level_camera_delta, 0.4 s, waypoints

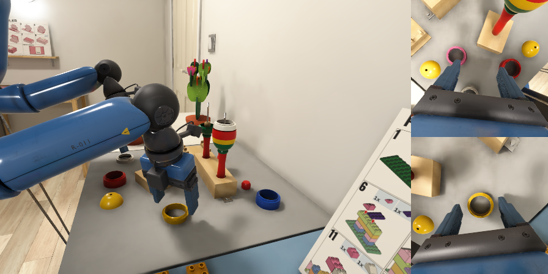R -54 299 416, 10 97 23, 91 0 -42, 75. L -197 259 631, 39 88 -27, -58 0 -82, 76. Base. Camera 339, 1 34 94, 100 -4 0

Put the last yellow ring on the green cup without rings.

R501524501 L500500500500500500500
